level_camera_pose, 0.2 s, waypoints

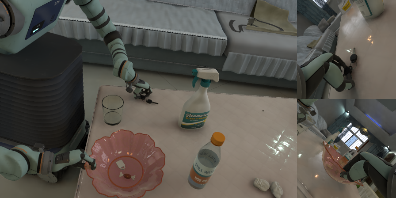R -108 621 377, 63 77 12, 75 -64 15, 0, tips 12 32 104, 16 42 105, 3 43 104. L 49 682 788, 1 100 1, -90 1 -43, 10, tips 14 -23 90, 15 -54 91, 5 -37 56. Camera 1127, 8 65 75, 99 -11 0
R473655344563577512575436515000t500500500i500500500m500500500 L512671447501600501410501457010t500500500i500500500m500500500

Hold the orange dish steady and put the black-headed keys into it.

R473655344563576513575435514000t503517494i500490496m500497499 L513654443503600503405504469000t500496498i501506497m500499497
